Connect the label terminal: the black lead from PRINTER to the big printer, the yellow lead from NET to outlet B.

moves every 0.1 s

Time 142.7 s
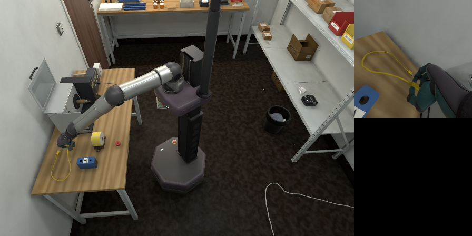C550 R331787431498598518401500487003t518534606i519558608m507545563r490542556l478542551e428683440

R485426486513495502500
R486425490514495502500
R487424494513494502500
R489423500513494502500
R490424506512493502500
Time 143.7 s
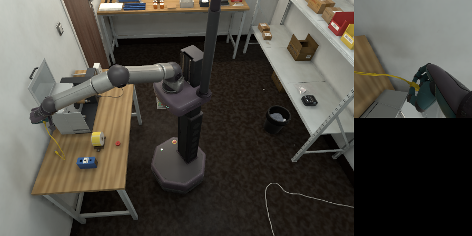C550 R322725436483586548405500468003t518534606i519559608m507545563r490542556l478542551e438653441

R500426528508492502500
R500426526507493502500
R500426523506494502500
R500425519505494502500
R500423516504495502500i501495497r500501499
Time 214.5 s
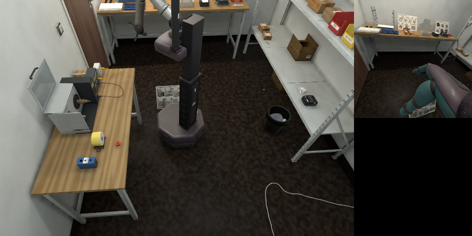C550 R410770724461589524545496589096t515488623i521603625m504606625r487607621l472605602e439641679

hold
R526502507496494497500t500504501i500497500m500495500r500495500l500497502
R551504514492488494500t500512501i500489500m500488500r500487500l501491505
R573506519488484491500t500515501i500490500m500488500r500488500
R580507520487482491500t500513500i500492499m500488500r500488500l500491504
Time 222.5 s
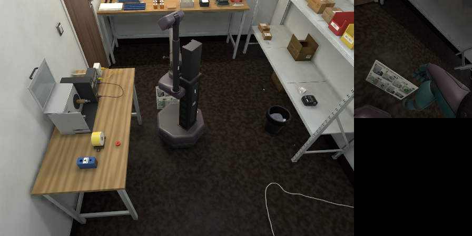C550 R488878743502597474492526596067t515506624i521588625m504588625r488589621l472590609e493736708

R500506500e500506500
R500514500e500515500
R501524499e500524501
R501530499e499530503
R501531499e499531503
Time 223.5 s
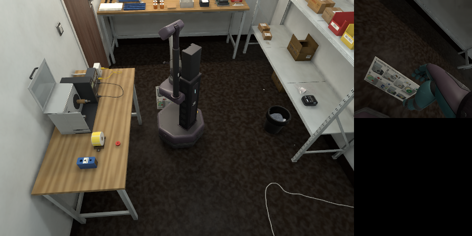C550 R488895743502597474492526596067t515506624i521588625m504588625r488589621l472590609e493753709

hold
hold
R499519518496500500500
R498536537492500499500
R497551553489500499500
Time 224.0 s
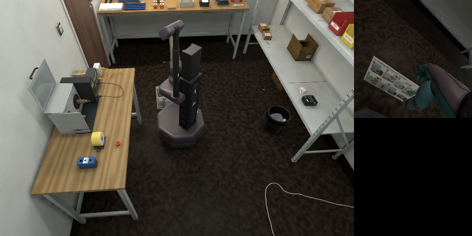C550 R488900747502596471492529595067t515506624i521588625m504588625r488589621l472590609e493758712

R496555558488500499500
R496556558488500499500
R496557555489500499500
R497562545490500499500
R498567532492500500500
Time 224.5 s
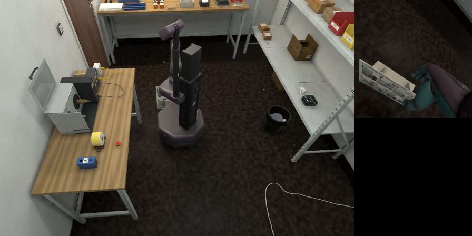C550 R486926771504588452493548588067t515506624i521588625m504588625r488589621l472590609e497789726

R500571510
R501569492
R502549486
R501526491
hold
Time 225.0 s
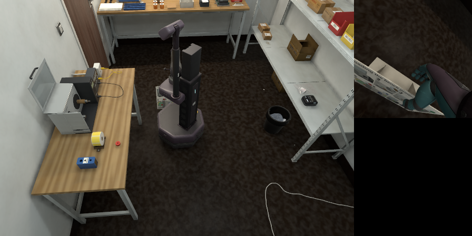C550 R486948770504586450492550586067t515506624i521588625m504588625r488589621l472590609e497813728

hold
hold
R500499499
R500505496t500512500i500488500m500488500r500488500l500488501
R501515490
R502524484t500503500i500499500m500499500r500494500l500495500
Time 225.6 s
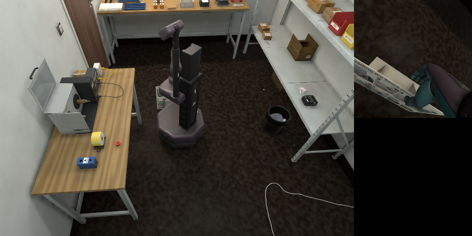C550 R486951768504587450493550586047t515515624i521577626m504578625r488578622l472579610e497815728

R502528482t501515498i500493499m500497499r500497500l500498499
R502528482t500502500i500497500m500498500
R501527483t501516497i500488498m500492499
R501527484t499496500i500501500m500498500
R501526484
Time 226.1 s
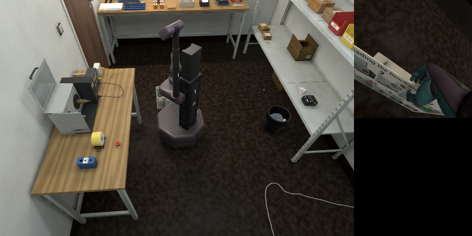C550 R487963761504587450493550586035t515523623i521573625m504574625r488577622l472578609e497823727

R501522487
R500513491t500497501
R500505496
hold
hold
Rt500505500i500496500m500496500r500495500l500494500
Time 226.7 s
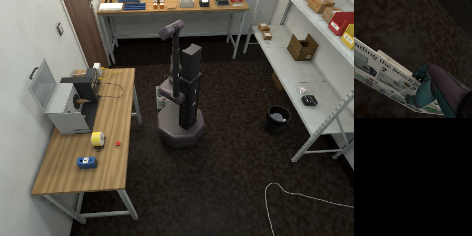C550 R487967759504587450493550586042t515518624i521576625m504575625r488577622l472578609e496828726

hold
Rt500505500i500496500m500496500r500495500l500494500
Rt500504500i500496500m500496500r500495500l500494500
Rt500504500i500496500m500496500r500495500l500495500
Rt500504500i500496500m500496500r500495500l500495500
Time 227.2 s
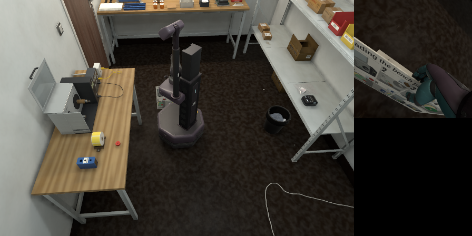C550 R487967759504587450493550586029t515525625i521569625m504569625r488568622l472569609e496828726

Rt500505500i500496500m500496500r500495500l501495500
Rt500505500i500496500m500496500r500495500l501495500
Rt500505500i500496500m500496500r500495500l500496500
Rt500504500i500496500m500496500r500495500l500496500
Rt500505500i500496500m500496500r500495500l500496500
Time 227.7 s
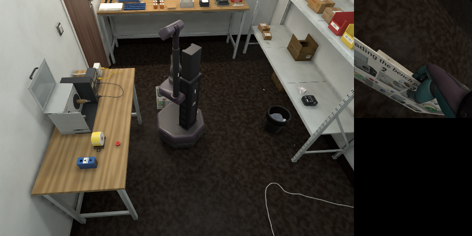C550 R487967759504587450493550586016t515532625i521563625m504563625r488561622l472562609e496828726

Rt500505500i500496500m500496500r500495500l500496500
Rt500505500i500495500m500496500r500495500l500496500
Rt500505500i500495500m500496500r500495500l500496500
Rt500505500i500495500m500496500r500495500l500496500
Rt500505500i500495500m500496500l500496500
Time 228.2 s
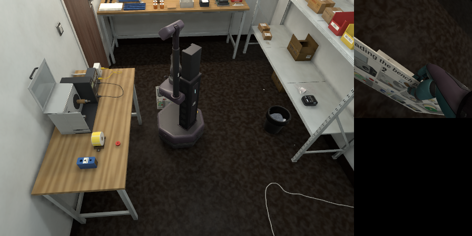C550 R487967759504587450493550586003t515538625i521556625m504556625r487554622l472555609e496828726

Rt500500499i500495500m500496500r500500499
Ri500496500m500496500
Rt501511496i500496498m500499499r500497499l501500500
Rt502527490i499490495m500497498r501497499l501499500
Rt505538481i499483491m500493495r501496498
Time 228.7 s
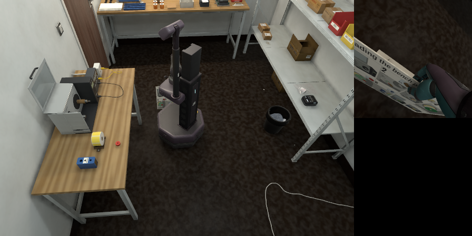C550 R487967758504587450492550586000t515540624i521553625m504554625r487553622l473553609e496828726

Rt505540478i499481490m500491495r501494498
Rt505538479i500480490m501491495r501494497l501497499
hold
Rr501494497
Rr501495498
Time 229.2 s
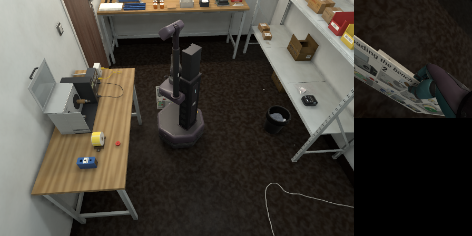C550 R487967759504587450492550586000t515541624i521553625m505553624r488553621l472553609e497828726

R500500500500501499500
hold
hold
hold
R500496493503500500500
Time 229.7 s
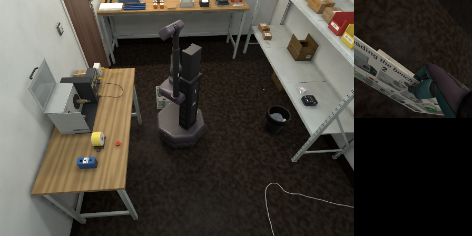C550 R487967759504586450493550586000t515541624i521553625m505553624r488553622l472553609e496828726

R500493486507500500500
R501489479509500500500
R502487479510501501500
R502486477510501501500
R502485476511501501500
